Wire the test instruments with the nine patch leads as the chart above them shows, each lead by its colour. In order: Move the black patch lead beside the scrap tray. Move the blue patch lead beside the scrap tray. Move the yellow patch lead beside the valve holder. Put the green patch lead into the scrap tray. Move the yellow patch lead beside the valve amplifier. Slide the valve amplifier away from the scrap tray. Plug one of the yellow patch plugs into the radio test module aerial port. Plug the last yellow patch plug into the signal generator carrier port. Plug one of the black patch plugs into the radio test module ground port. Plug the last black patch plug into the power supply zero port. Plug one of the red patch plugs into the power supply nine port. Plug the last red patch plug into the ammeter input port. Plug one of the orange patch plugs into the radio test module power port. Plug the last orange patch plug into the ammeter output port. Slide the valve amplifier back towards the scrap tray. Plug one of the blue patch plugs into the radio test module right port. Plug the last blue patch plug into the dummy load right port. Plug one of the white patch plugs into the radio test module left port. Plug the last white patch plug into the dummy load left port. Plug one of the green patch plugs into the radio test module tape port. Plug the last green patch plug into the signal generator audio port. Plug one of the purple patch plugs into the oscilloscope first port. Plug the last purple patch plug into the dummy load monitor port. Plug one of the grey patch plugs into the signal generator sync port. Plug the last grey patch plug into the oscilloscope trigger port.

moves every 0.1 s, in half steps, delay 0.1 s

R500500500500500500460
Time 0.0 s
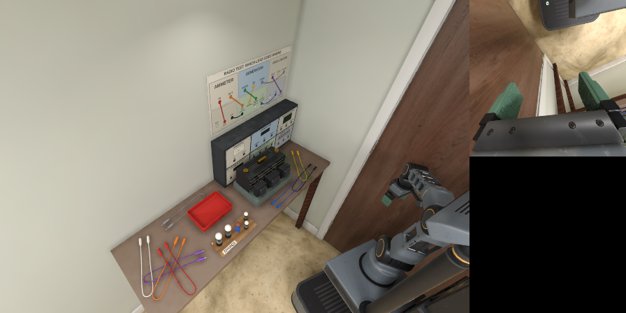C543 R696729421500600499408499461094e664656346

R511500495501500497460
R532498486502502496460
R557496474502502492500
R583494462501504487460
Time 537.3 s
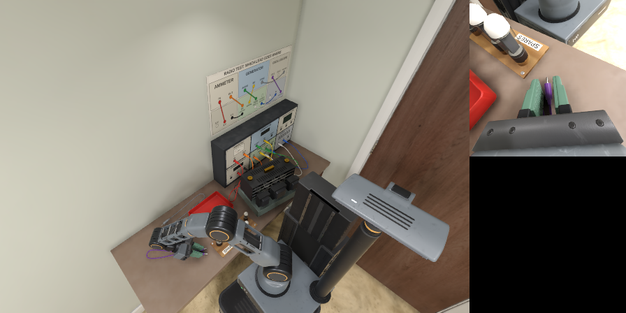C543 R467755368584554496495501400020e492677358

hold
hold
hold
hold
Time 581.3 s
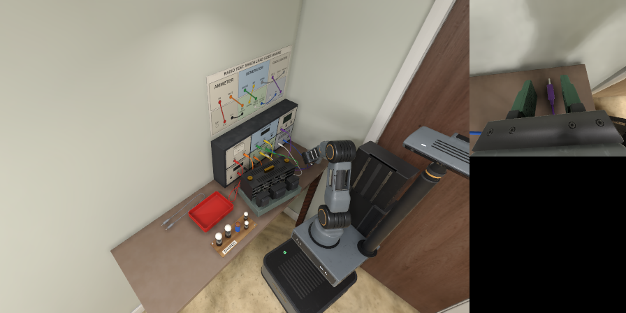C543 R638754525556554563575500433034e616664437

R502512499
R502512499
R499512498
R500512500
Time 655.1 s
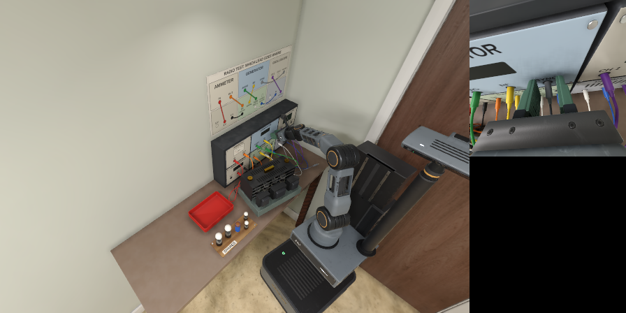C543 R562714530441554560571500570038e613658422

R536464474501520509500
R547468474502534513500
R563480475503548515500
R578496480502554513500
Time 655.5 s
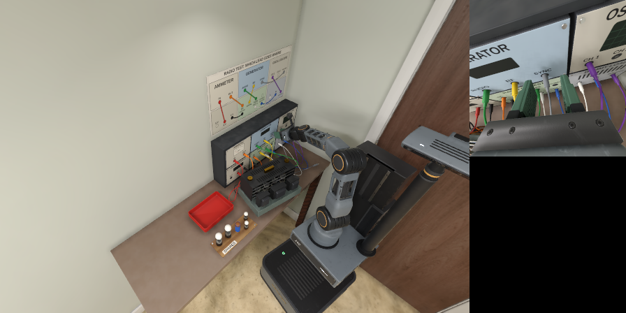C543 R571707525449549571583505556041e616656410

R591516486499558510500
R600530489497560507500
R607544492495564503500
R613554490492570506500
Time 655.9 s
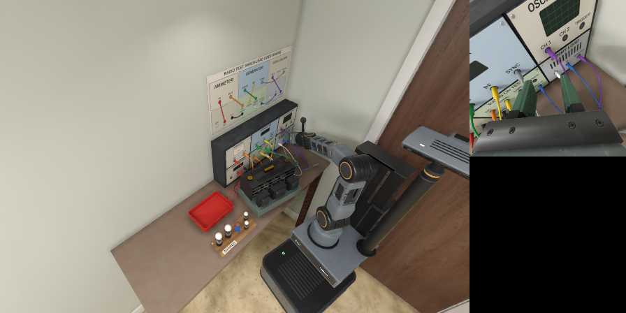C543 R587710522475547585597510523041e618655403

R612564488489572505500
R608570486488572503500
R605576486486570504500
R603578485486570504500
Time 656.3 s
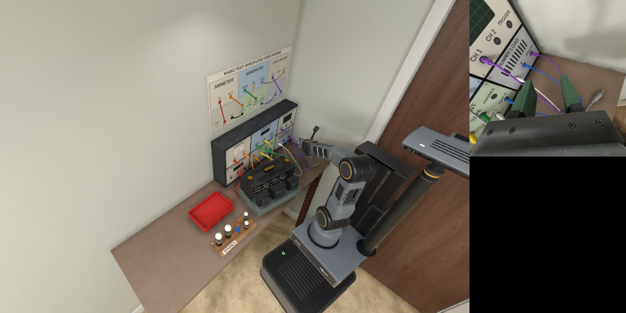C543 R613723519521554582593514467041e617655406

R593582484485572503500
R579586482486570500500
R553590482488566493500
R532584484491560487500
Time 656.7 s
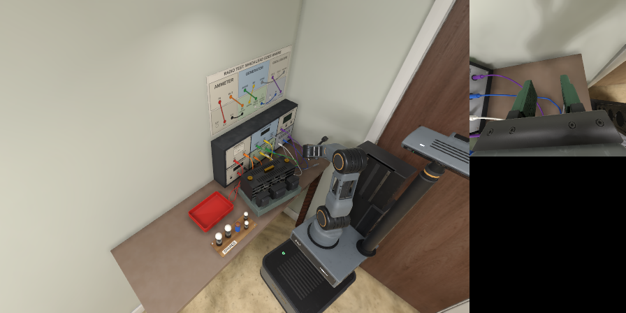C543 R629738515551561561570511430041e615657418

R514568488493546483500
R504544492498528482500
R501522497500514488500
hold
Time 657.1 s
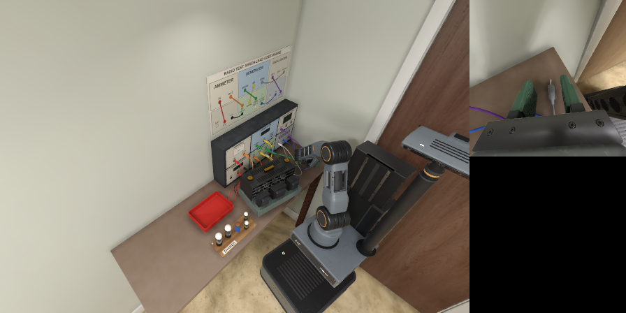C543 R634753512576555536543501409041e609664437

R500500500
hold
R498500501500500500483
R500506500
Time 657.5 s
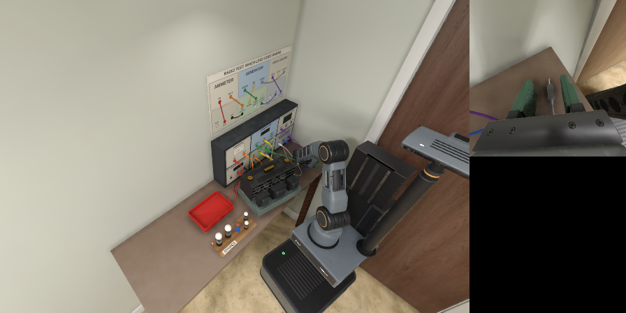C543 R634753512576554535541500409041e609665438

R499510498
R499512498498498501500
R499512498
R500512500
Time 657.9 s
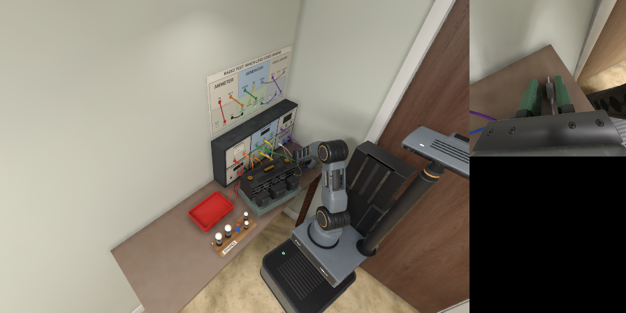C543 R634755512576555535542500409024e609665439

R500512500
R500512500
R500512500
R500512500
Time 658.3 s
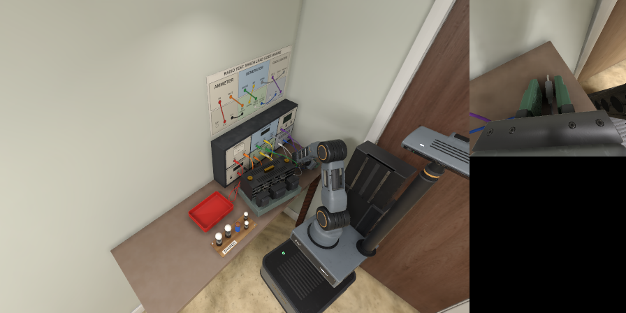C543 R634758512576555535542500409024e609666440

R500512500
R500500500
hold
hold
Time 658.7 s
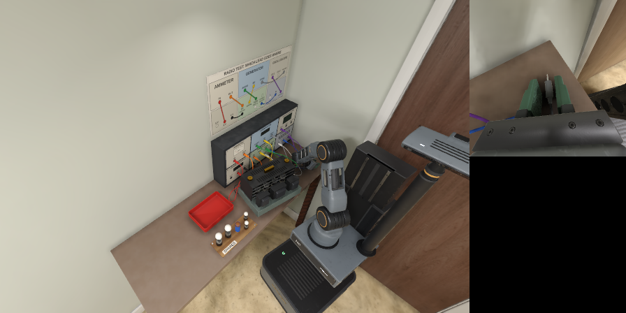C543 R634758512576555535542500409024e608666441

hold
hold
hold
R502500499500500500475
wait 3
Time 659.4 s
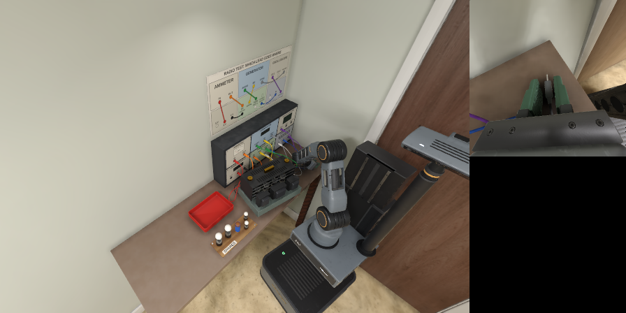C543 R634758512576555535542500409013e609666440

hold
hold
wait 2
R496494501497492507500
R493484500495484511500
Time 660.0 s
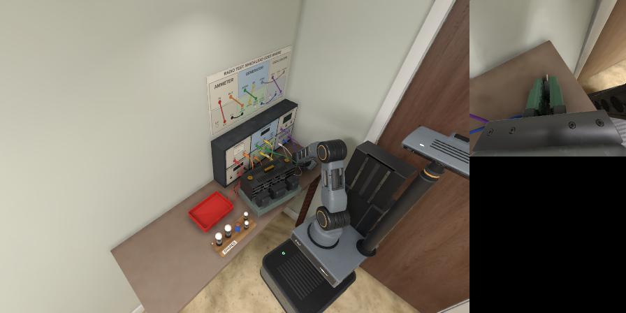C543 R634758512576555535543500410010e609666439

R494468502494472513500
R497452507493462512500
R501430516496450505500
R502416525498444497500
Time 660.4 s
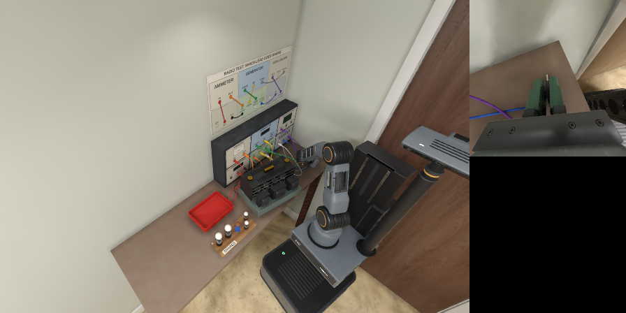C543 R633750513561563548562500421010e614659426

R495414539501442487500
R484420552503440483500
R475426560504440481500
R470432560503442479500
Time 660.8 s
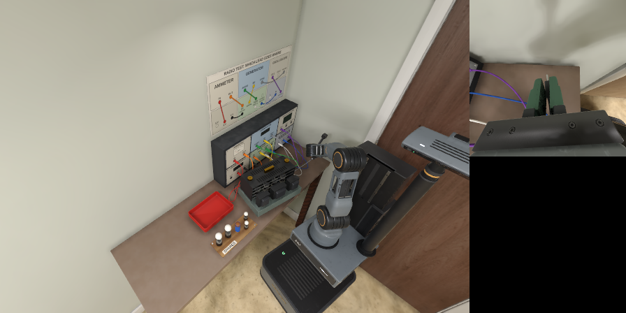C543 R631733522540558571589494454010e617657416

R467438563505442478500
R464442562506442480500
R461444564507440478500
R456450565506440477500
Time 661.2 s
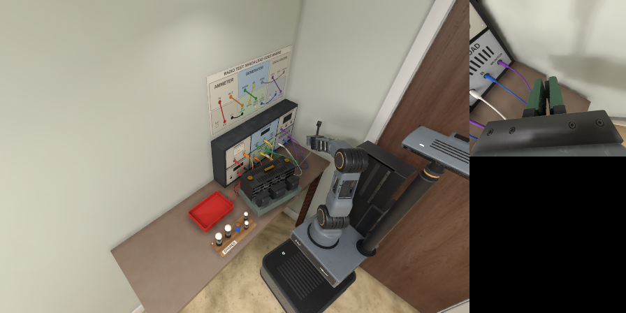C543 R624720535516552584598480494010e618657418

R444456571508436473500
R432464578510432472500
R427482579512432471500
R430502572510436472500
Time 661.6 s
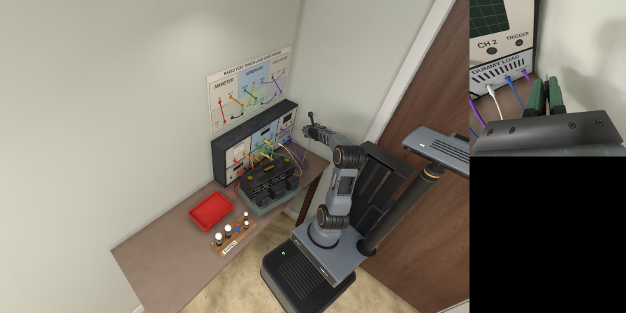C543 R614713548489547587588463531010e618659425

R444514554509448477500
R461518535506462484500
R480512518503480493500
hold
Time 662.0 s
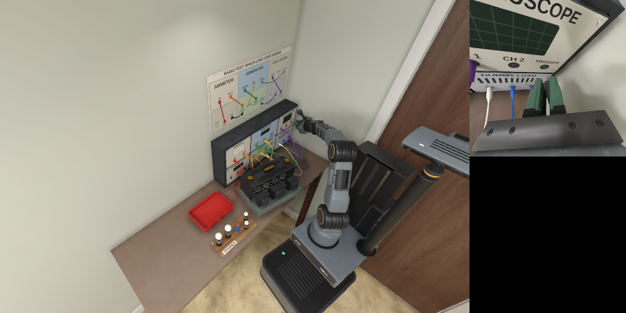C543 R602715560463546580561447559010e619665440

hold
hold
hold
hold
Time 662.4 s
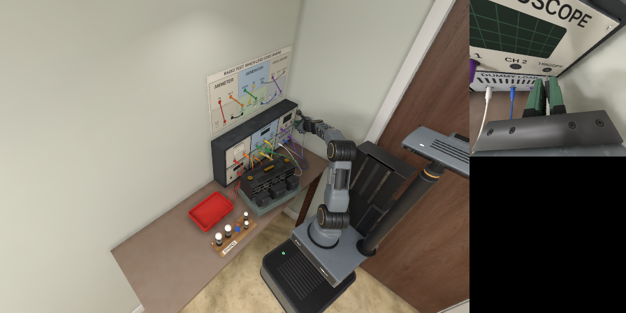C543 R602715561462546580561447559010e619665440

R499498503
R496498505
R494500506
R494500506
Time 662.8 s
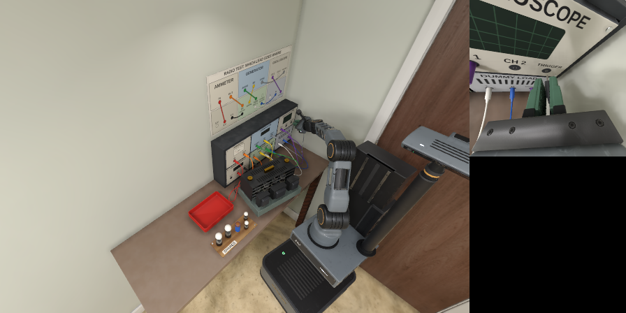C543 R601715561462546580561447559010e619666441

R494500506
R493500507
R493500507
R494500506
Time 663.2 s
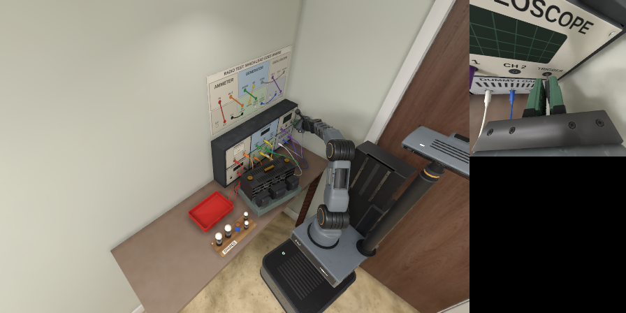C543 R600715563462546580561447559010e618666442

R495498503
hold
hold
R493498507
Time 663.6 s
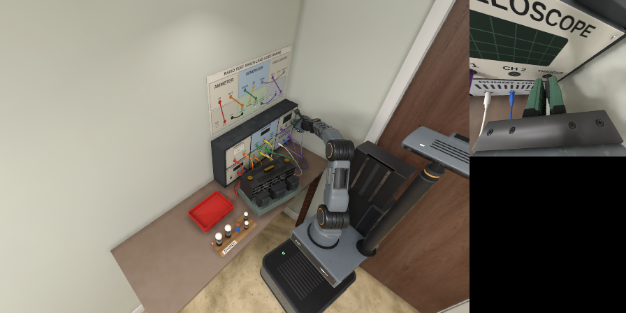C543 R599715563462547580561447559010e618667442

R488498510
R484498515502500499500
R484498515
R482500519
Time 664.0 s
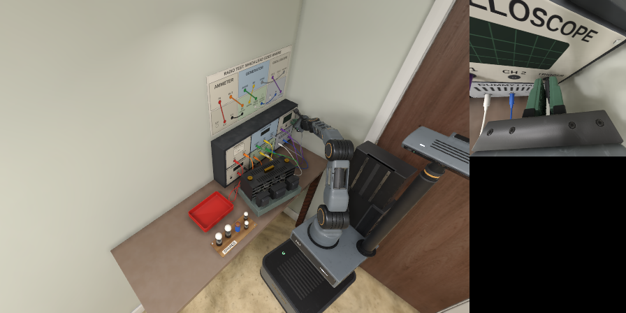C543 R598715564463547580561447559010e618667443

R478500522
R480500520
R481498515
hold
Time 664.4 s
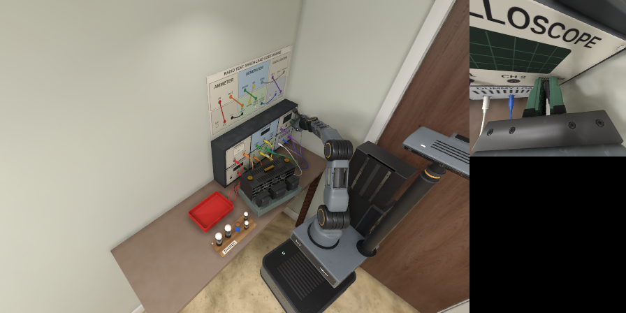C543 R598715565464548580561447559010e617668444

hold
R491498508
R498498501504498502514
R500498500502498503500
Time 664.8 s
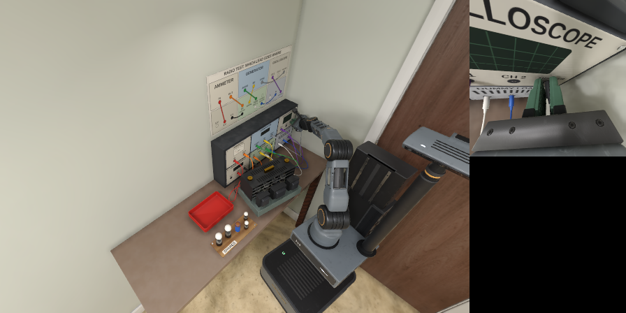C543 R597715565464548580561447559010e617668444

R500498500
hold
hold
R500500500
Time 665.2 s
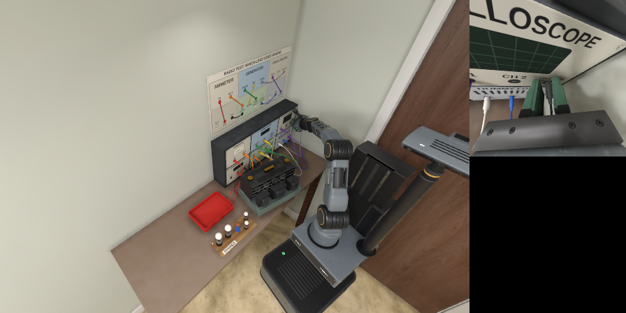C543 R597715565462547580561447559024e617668444

hold
hold
R503498498
R506486484
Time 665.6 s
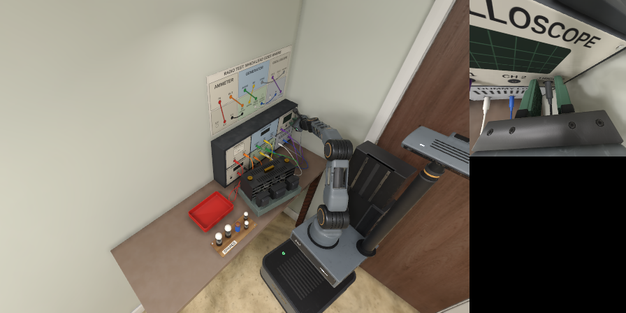C543 R598715565462546580561447559024e617667444

R513474465497500502500
R515468435490500507500
R514470409483500507500
R508478385477500505500
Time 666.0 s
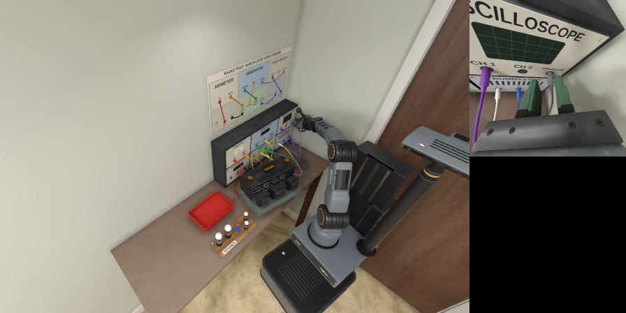C543 R600709553461550577563453562024e618661432

R502488369474500505500
R497494361473500506500
R495496357474500505500
R496498359473502503500
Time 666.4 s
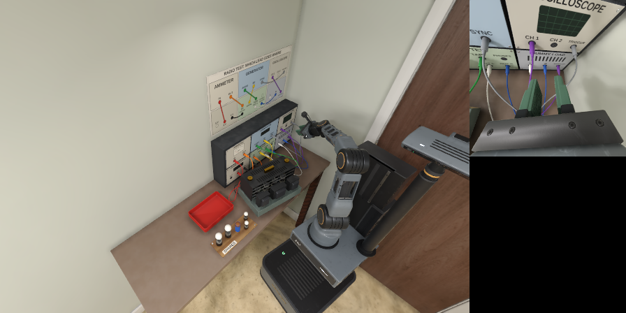C543 R600707525459561568565467569024e618655409

R496500359473502503500
R495500357475502502500
R494500356477502501500
R493500359478504503500
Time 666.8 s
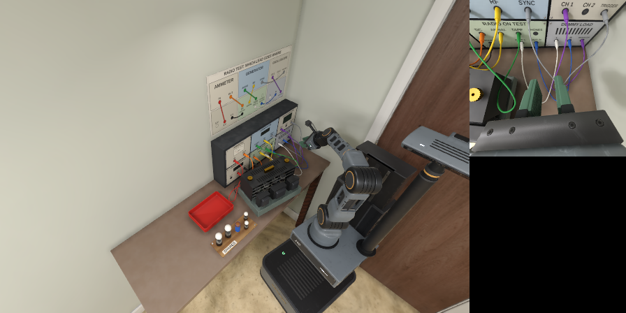C543 R599706495459571557566480572024e618657383

R493502359478504503500
R493502359477504501500
R493502359478504500500
R494504367479504502500
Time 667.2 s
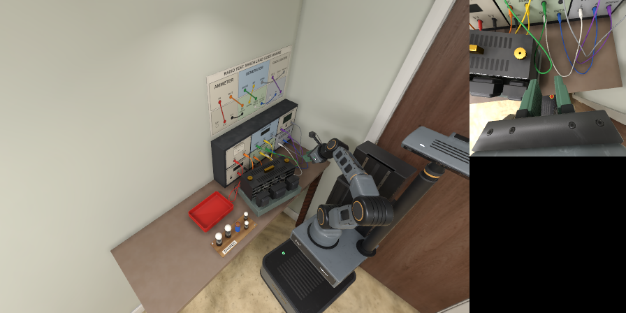C543 R597707466460578548569492572024e619669357

R495504376482504502500
R496504407487504502500
R497502437491502501500
R498502468
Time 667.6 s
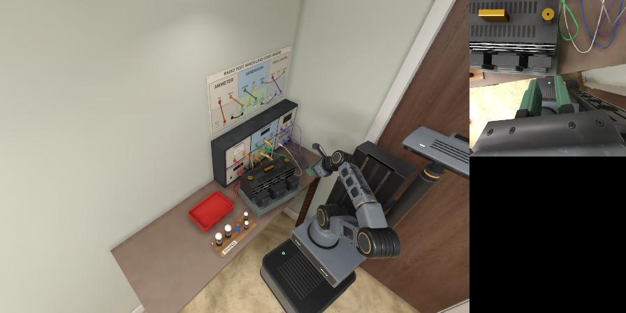C543 R596707446460581542572499570024e622682342

hold
hold
hold
hold
hold
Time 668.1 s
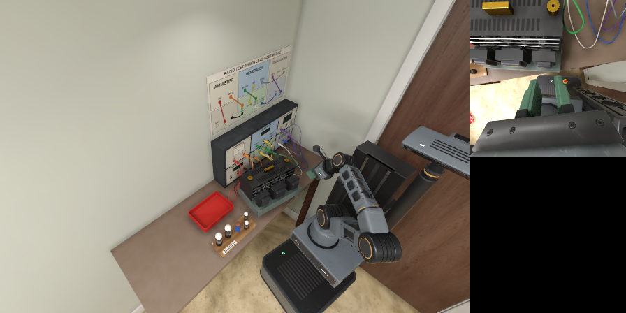C543 R596707445460582541571500570024e622683341

R500506500
R500516500e499514503
R500526500e499528503
R500536500e499538503
R500544500e500540500
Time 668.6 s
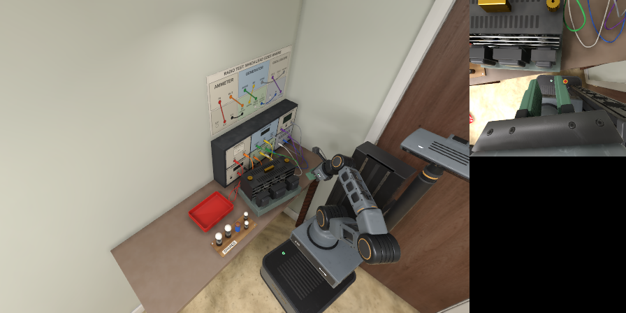C543 R596711445460582541571500570024e622686341

R500550500e500542500
R500546500e500540500
R500542500e500538500
R500538500e501538502
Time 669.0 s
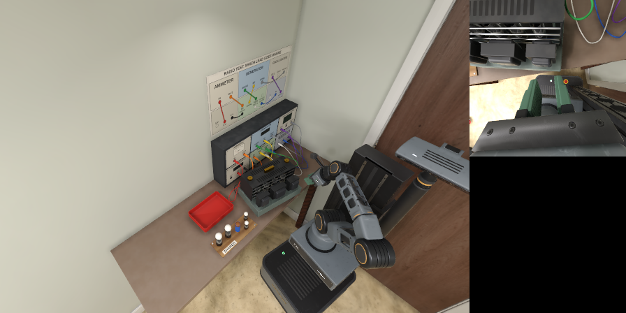C543 R596721445460582541571500570024e622697341

R500536500e501538502
R500534500e501538502
R500540500e501540502
R500540500e501540502
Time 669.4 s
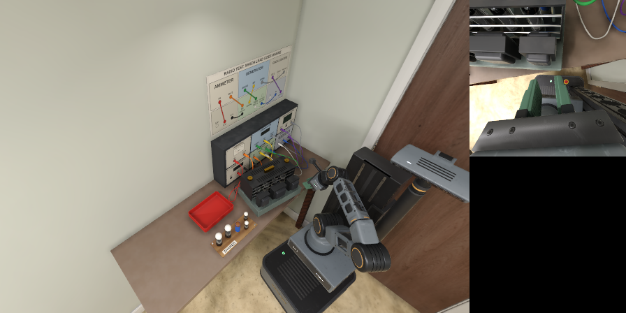C543 R596729445460582541571500570024e622705341

R500538500e499538503
R500540500e498538501
R500540500e500538500
R500536500e501538502
